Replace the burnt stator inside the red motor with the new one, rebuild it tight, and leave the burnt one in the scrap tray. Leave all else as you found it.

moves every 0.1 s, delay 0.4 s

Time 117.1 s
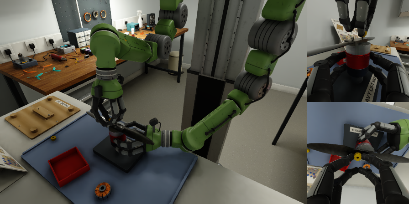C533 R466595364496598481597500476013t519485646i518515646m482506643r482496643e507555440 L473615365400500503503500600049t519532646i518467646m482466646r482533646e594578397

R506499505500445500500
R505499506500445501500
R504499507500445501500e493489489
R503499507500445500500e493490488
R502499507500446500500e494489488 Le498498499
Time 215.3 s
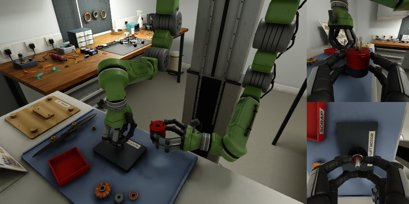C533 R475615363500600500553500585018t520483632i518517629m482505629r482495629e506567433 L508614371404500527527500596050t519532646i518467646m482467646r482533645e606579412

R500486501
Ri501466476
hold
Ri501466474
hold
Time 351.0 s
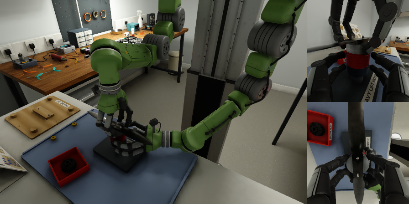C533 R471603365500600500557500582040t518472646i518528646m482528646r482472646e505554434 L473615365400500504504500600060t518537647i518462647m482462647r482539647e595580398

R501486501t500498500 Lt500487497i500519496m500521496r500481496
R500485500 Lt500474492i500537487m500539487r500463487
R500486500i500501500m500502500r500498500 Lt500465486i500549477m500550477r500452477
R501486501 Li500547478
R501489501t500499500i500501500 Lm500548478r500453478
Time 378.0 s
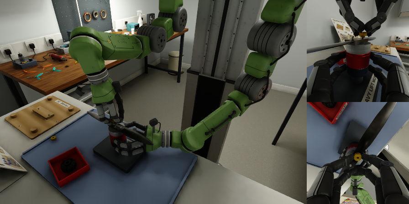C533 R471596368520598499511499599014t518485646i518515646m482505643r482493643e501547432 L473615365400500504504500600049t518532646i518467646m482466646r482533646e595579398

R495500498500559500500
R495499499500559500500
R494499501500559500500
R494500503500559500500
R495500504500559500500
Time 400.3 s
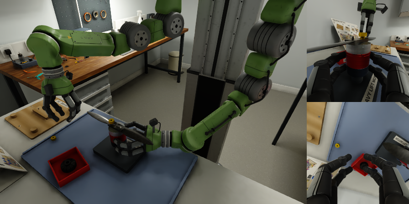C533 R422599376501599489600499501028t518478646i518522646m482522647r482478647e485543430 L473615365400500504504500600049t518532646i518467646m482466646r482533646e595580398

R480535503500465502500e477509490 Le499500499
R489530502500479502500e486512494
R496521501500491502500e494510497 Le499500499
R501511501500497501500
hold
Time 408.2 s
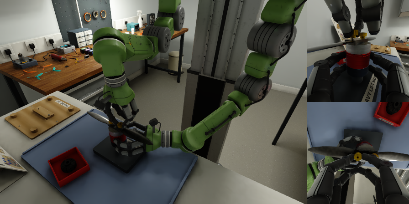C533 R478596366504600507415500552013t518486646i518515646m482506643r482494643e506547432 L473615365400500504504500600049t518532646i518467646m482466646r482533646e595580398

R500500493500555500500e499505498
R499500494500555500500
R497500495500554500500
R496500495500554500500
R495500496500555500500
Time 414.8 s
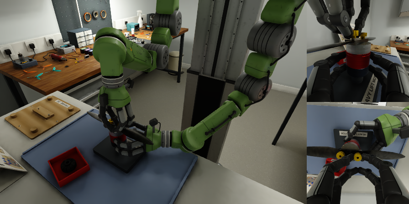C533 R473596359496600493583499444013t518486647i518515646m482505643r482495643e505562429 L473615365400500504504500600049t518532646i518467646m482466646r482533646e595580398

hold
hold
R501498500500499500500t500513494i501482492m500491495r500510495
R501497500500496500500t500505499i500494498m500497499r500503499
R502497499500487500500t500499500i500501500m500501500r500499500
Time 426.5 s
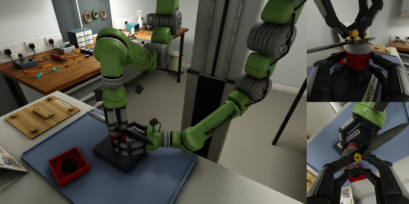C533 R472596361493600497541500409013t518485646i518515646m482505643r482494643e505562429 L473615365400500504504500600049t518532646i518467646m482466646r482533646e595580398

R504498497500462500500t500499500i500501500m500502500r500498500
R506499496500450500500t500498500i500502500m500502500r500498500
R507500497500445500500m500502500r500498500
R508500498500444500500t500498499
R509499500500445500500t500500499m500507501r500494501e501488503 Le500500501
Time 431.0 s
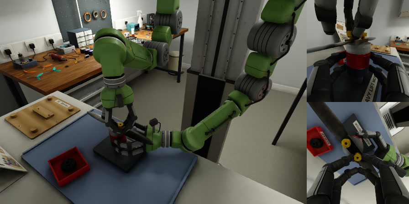C533 R477596358502600492596500527013t518485646i518515646m482505643r482494643e505560430 L473615365400500504504500600049t518532646i518467646m482466646r482533646e595579398

R495498506500555500500e500497499
R497499506500548500500e500494500 Le499499499
R499499504500529500500e500495500
Re500498499
R501499501500502500500
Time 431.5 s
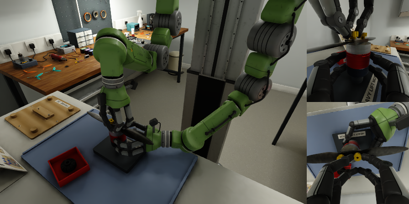C533 R473596360495600494571500430013t518485646i518515646m482505643r482494643e505563429 L473615365400500504504500600049t518532646i518467646m482466646r482533646e595579398

hold
hold
hold
R501498501500498500500t500511496i500485494m500492496r500509496
R501497500500496500500t500503499i500496499m500498499r500502499
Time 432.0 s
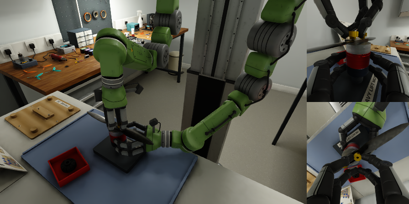C533 R472596361493600497541500409013t518485646i518515646m482505643r482494643e505561429 L473615365400500504504500600049t518532646i518467646m482466646r482533646e595579398

R502497499500487500500t500499500i500501500m500501500r500499500
R503498498500476500500t500499500i500501500m500501500r500499500
R505499497500461500500t500498500i500501500m500502500r500498500
R506499496500450500500t500498500i500502500m500502500r500498500
R507499497500446500500t500498499i500502499m500502500r500498500
R508499498500445500500m500502500r500497500
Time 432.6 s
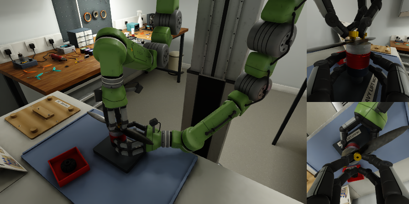C533 R472596360493600496550500413016t518484647i518516647m482507643r482493643e505561429 L473615365400500504504500600049t518532646i518467646m482466646r482533646e595579398

R509500499500445500500m500506502r500494502
R509500501500444500500m500508502r500493502
R508499503499444500500t500500501m500508503r500493503
R508499505500445500500r500495502
R507499506500445500500m500503501e501484502 Le500501500
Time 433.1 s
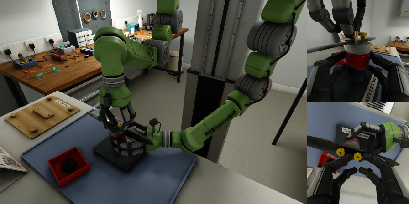C533 R475596358499600493599500483021t518481646i518518646m482509643r482490643e505558430 L473615365400500504504500600049t518532646i518467646m482466646r482533646e595579398

R506499506500444500500i500500501
R504499508500444500500m500501500r500499500
R503499508500444500500
R501500508500444500500r500499500
R500500508500445500500e500493500
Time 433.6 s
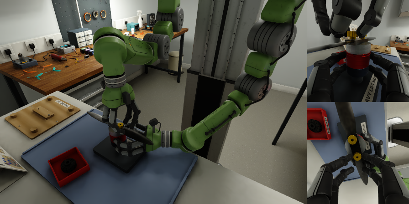C533 R479596360506600495565500576022t518481647i518519646m482518646r482482646e506552432 L473615365400500504504500600049t518532646i518467646m482466646r482533646e595579398

R498499508500445500500e500498499
R497499507500446500500e500500499
R497500506500455500500e500500500
R498501504500468500500e500498500
R499500502500483500500e500498500
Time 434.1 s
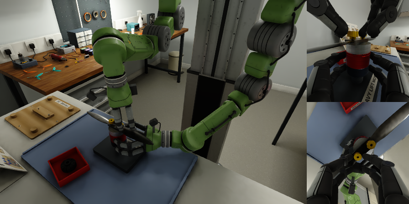C533 R480596364508600502477500597022t518481647i518519647m482519646r482481646e506545432 L473615365400500504504500600049t518532646i518467646m482466646r482533646e595579398

hold
hold
R501500501500501500500t501504499i500496499m500498500r500502500
R501501500500502500500t501506499i500494499m500496500r500504500
R501500500500503500500t500506500i500494500m500496500r500504500
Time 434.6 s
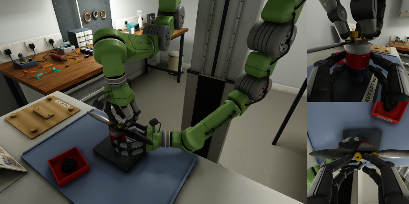C533 R478596366504600507414500551022t518481647i518519647m482519646r482481646e506545432 L473615365400500504504500600049t518532646i518467646m482466646r482533646e595579398

R501499501500503500500t500499500i500501500m500496500r500505500
R501499501500505500500t500501500i500498499m500499500r500501500
R502500500500509500500t500508497i500489496m500492497r500508497
R503500498500521500500t500514495i500481492m500484493r500516493
R504499497500534500500t500517492i500476489m500480490r500520490
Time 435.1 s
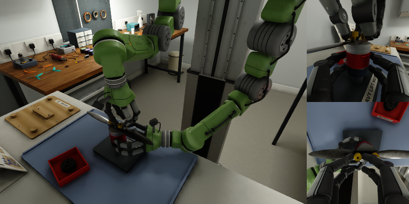C533 R478596366504600507414500552016t519484646i518517647m482517646r482483646e506545432 L473615365400500504504500600049t518532646i518467646m482466646r482533646e595579398

R504499495500546500500r500514493
R504499494500553501500t500517493i500476489m500487494r500513494
R503499493500556501500
R501499493499557500500
R499499493499558500500
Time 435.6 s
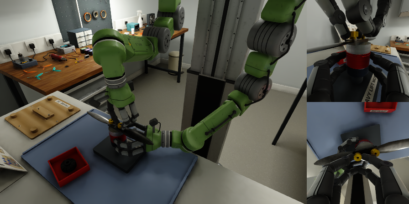C533 R479596365506600505435500576014t518485647i518515646m482506643r482494643e506547432 L473615365400500504504500600049t518532646i518467646m482466646r482533646e595579398

R498499494500558500500
R497499494500558500500
R495499495500557500500
R494499497500557500500
R493499498500558500500
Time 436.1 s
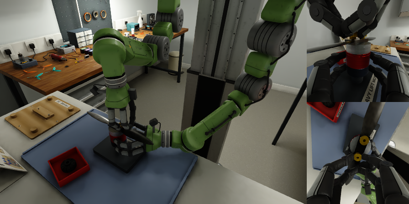C533 R480596361507600497532500595013t518486647i518515646m482506643r482495643e505555431 L473615365400500504504500600049t518532646i518467646m482466646r482533646e595579398

R493499500500558500500
R493499502500557500500e500502498 Le499501500
R494499504500557500500e500499499
R495499505500557500500e500499498
R496499506500554500500e500497498
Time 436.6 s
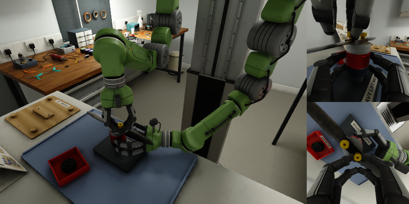C533 R477596358501600492599500517013t518485647i518515646m482506643r482495643e505562429 L473615365400500504504500600049t518532646i518467646m482466646r482533646e595579398

R497499506500548500500e500493500 Le498499499
R499499504500529500500
R501499502500511500500
hold
hold
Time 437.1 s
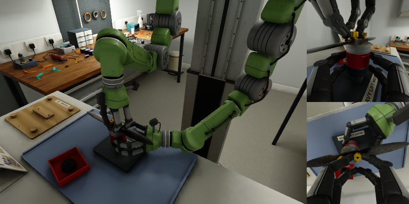C533 R472596360494600495564500423013t518485647i518515646m482506643r482495643e505563429 L473615365400500504504500600049t518532646i518467646m482466646r482533646e595579398

R501498500500498500500t500513494i500482492m500490495r500510495
R501497500500496500500t500505498i500494498m500497498r500503498
R502497499500487500500t500499500i500501500m500501500r500499500
R503498498500476500500t500499500i500501500m500501500r500499500
R505499497500461500500t500498500i500501500m500502500r500498500
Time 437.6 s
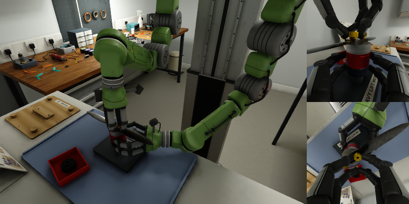C533 R472597361493600497542500409013t518485647i518515646m482506643r482495643e505562429 L473615365400500504504500600049t518532646i518467646m482466646r482533646e595579398

R506499496500450500500t500498500i500502500m500502500r500498500
R507499497500446500500t500497499i500503499m500503500r500497500
R508500498500445500500m500504501r500496501
R509500499500444500500t500499500i500501500m500507502r500493502
R509499501500444500500m500507502r500493502
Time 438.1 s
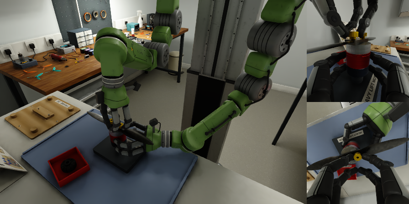C533 R473596360494600495564500424018t518483647i518517647m482507643r482493643e505560430 L473615365400500504504500600049t518532646i518467646m482466646r482533646e595579398

R508499503500445500500m500506502r500494502
R508500505500445500500m500504502r500496502
R507499506500444500500m500503501r500497501
R505499506500444500500
R504499507500444500500
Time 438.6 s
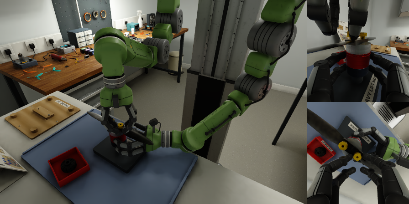C533 R477596358501600493599500515023t518480647i518520646m482513644r482487645e505556431 L473615365400500504504500600049t518532646i518467646m482466646r482533646e595579398

R503499508500445500500e501483502 Le500501500
R502500509500445500500
R500499509500444500500e500491500
R498499508500444500500e499496499 Li499546479m499547478r499454480
R497500507500446500500e499499499
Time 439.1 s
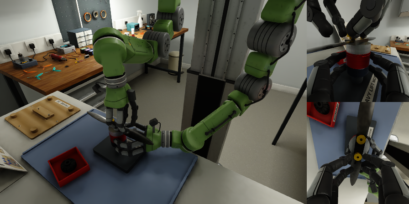C533 R480596361507600497537500593023t518480647i518519646m482519646r482481646e506550432 L473615365400500504504500600049t518532646i518467646m482466646r482533646e595579398

R497500505500456500500e499501499
R498500504500468500500e500500499
R499500502500483500500e500498499
R500500501500494500500
hold
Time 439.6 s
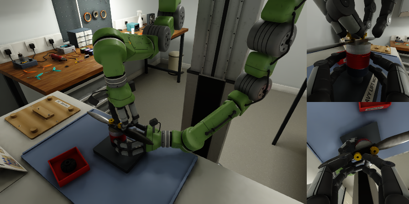C533 R479596366506600505432500573023t518480647i518519646m482519646r482481646e506545432 L473615365400500504504500600049t518532646i518467646m482466646r482533646e595579398

hold
R501500501500502500500t500504499i500498500m500498500r500502500
R501500501500503500500t500506499i500495500m500496500r500504500
R501499501500503500500t500506500m500496500r500504500
R501499500500503500500t500499500i500495500m500496500r500504500
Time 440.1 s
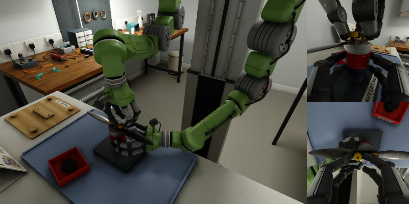C533 R478596366504600507413500550023t518480647i518519646m482519646r482481646e506545432 L473615365400500504504500600049t518532646i518467646m482466646r482533646e595579398

R501500500500505500500t500502499i500496499m500497499r500503499
R502500500500509500500t500509496i500487495m500489496r500511496
R503499499500521500500t500515494i500480491m500482492r500518492
R504499497500534500500t500517493i500477489m500482491r500519491
R504499495500547500500t500517493m500486493
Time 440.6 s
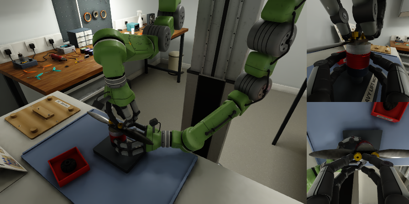C533 R478596366504600507415500553017t518484647i518517647m482515646r482485646e506545432 L473615365400500504504500600049t518532646i518467646m482466646r482533646e595579398

R504499494500555501500i500477490
R503499493500558501500
R501499492500558500500
R499499493500559500500
R497499493500559500500
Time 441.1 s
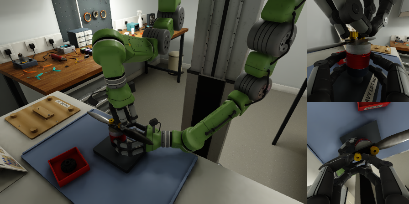C533 R480597365507600504451500587013t518485646i518515646m482506643r482495643e505549432 L473615365400500504504500600049t518532646i518467646m482466646r482533646e595579398

R496499494500559500500
R495499496500559500500
R494499497500559501500
R493499499500558501500e500508497
R493499501500558500500e500504499
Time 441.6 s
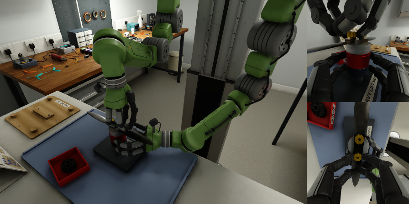C533 R479597360507600496555500584013t518485646i518515647m482505643r482494643e505557430 L473615365400500504504500600049t518532646i518467646m482466646r482533646e595579398

R493499502500558500500e500502499
R493499504500556500500e500501499
R495499504500549500500e500499499
R497499503500530500500e500499498
R500499502500511500500
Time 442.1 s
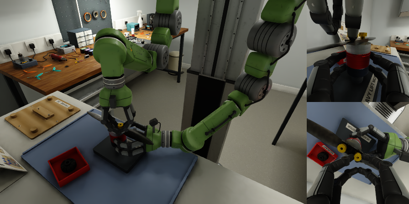C533 R475597358499600492600500491013t518485646i518515647m482505643r482494643e505562429 L473615365400500504504500600049t518532646i518467646m482466646r482533646e595579398

hold
hold
R500499500500499501500t501513495i499482493m500491496r500510496
R500499500500498501500t500504499i500494498m500497499r500503499
R501499499500497500500t499499500i500501500m500501500r500499500
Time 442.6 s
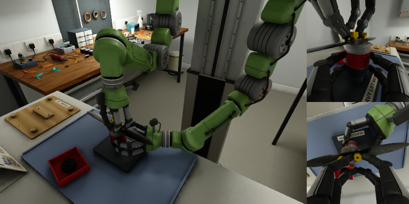C533 R473597360495600494571500430014t517485646i518515647m482505643r482494643e504563429 L473615365400500504504500600049t518532646i518467646m482466646r482533646e595580398

R501499499500495500500t499498500i500501500r500499500
R502500499500487500500i500502500m500502500r500498500
R503500499500477500500t500498500i500502500m500502500r500498500
R505499499500465500500t500497500i500504500m500503500r500497500
R507499499500455500500i500503500
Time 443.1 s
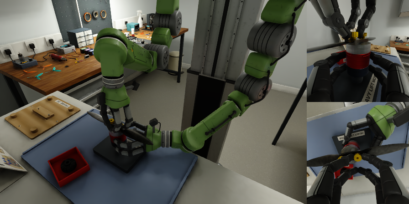C533 R473596360494600494572500431016t518484647i518516647m482507643r482494643e505562429 L473615365400500504504499600049t518532646i518467646m482466646r482533646e595580398

R508500499500450500500t500499500m500505501r500494501
R508499500500449500500m500507502r500493502
R508499502500448500500t501500500m500508503r500492503
R508499503500449500500i500500499m500506502r500494502
R507500505500449500500m500504501
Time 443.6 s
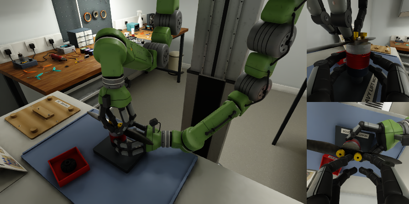C533 R474596359497600493594500467023t517481647i518519647m482509643r482491643e505561429 L473615365400500504504500600049t518532646i518467646m482466646r482533646e595580398

R506500505500451500500m500502501
R505499505499459500500r500499500
R503499504499470500500
R501499503500484500500
hold
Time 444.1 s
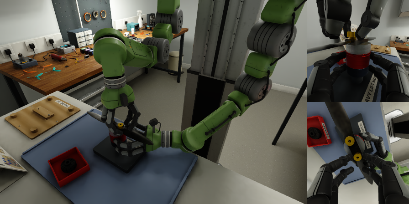C533 R479596359505600495576500565024t518480647i518520646m482518646r482481646e505556431 L473615365400500504504500600049t518532646i518467646m482466646r482533646e595580398

hold
hold
hold
R502500500
hold
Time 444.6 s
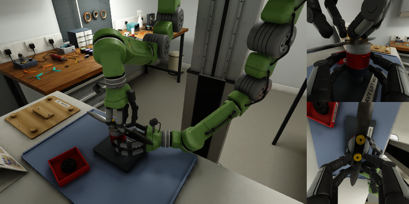C533 R480596361507600497539500592024t518480647i518520646m482520647r482481646e505553431 L473615365400500504504500600049t518532646i518467646m482466646r482533646e595580398

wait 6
Rt500506500i500496501m500495500r500504501
hold
Rt500506500i500495500m500494500r500505500
Rt500501500i500494500m500494500r500506500
Rt500500499i500498499m500494499r500506499
Rm500494500r500506500
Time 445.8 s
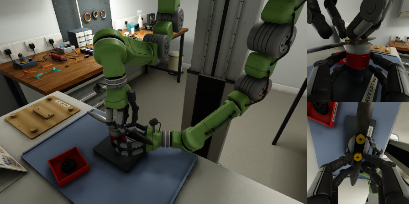C533 R480597361507600497539500592023t518481647i518520646m482519647r482481646e505553431 L473615365400500504504500600049t518532646i518467646m482466646r482533646e595580398

Rm500495500r500506500
Rm500495500r500505500
R500499501m500498500
Rt500518492i500476489m500478487r500522487
Rt500533481i500456470m500459467r500541467
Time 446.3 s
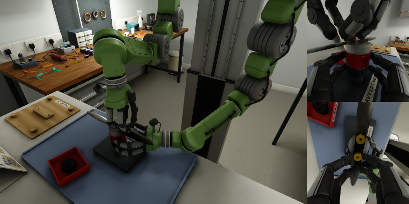C533 R480597361507600497539500592017t518483647i518517647m482510646r482489647e505553431 L473615365400500504504500600049t518532646i518467646m482466646r482533646e595580398

Rt500541470i500447453m500451449r500549449
Rm500452451r500548451
Ri500448454
Rt500539472r500547453
hold
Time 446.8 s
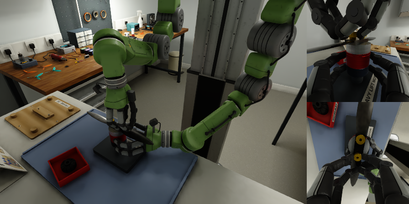C533 R480597361507600497539500592014t518485646i518515646m482505646r482495646e505553431 L473615365400500504504500600049t518532646i518467646m482466646r482533646e595580398

hold
R500499500500509500500
R500499499500518500500
R499499498500521500500
R500499499500520500500
R500498500500513501500
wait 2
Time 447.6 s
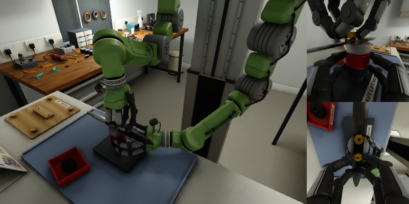C533 R480597360507600496551500586012t518487645i518514645m482504644r482496644e505554431 L473615365400500503503500600049t518532646i518467646m482466646r482533646e595580398

hold
hold
R501499500500507500500
R500499500500513500500e500500499
R500498500500516500500
R500498500500515500500
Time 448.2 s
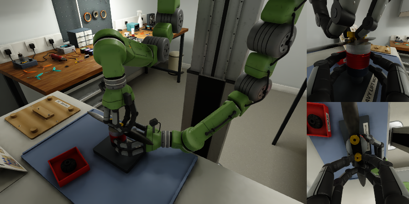C533 R479597360506600495566500575012t518487645i518514645m482504644r482496644e505556431 L473615365400500504504500600049t518532646i518467646m482466646r482533646e595580398

R500498500500510500500
hold
hold
R502498501500500501500t501531481i500456469m500460467r500540467
R502498501500499501500t501511495i500482493m500484492r500516492
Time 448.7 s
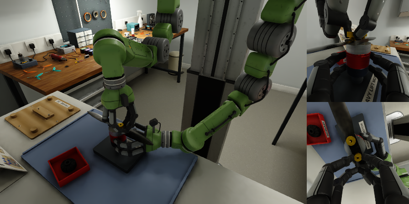C533 R478597359505600494580500560012t517487645i518514645m482504644r482496644e505556431 L473615365400500504504500600049t518532646i518467646m482466646r482533646e595579398

R502499501500498500500t500499500i500500501m500500501r500500501
R501499501500498500500t500499500i500501500m500501500r500499500
R501499501500498500500t500499499i500502499m500501499r500499499
R501498501500498500500t500499500m500501499r500499499
R501491501t501495500i500505500m500506500r500494500
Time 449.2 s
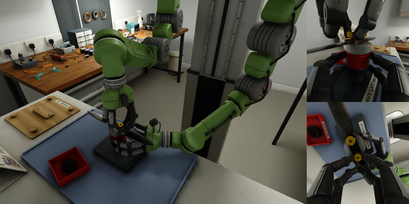C533 R478597359505600494580500560013t517485645i518515646m482505645r482495645e505556431 L473615365400500504504500600049t518532646i518467646m482466646r482533646e595579398

R500484501t501487501i500512501m500517501r500483501
R499480502t501482501i500516501m500523501r500477501
R496479505t501481501i500519501m500525501r500475501
R490480512501501501500t501489500i500512500
R483482518502501502500t500496500i500506500e498481506 Le500501500
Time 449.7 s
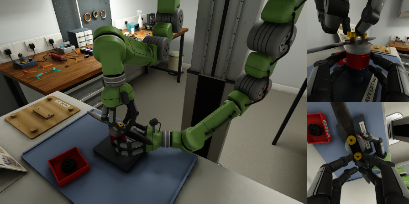C533 R479594359505600494578500563023t517480646i518519646m482510645r482490645e505555431 L473615365400500504504500600049t518532646i518467646m482466646r482533646e595579398

R477484524503502502500t500501500m500504500
R474485527503502502500
R473487527503502502500r500499500
R474488525503502502500e495492505
R480490520502502501500e495496502
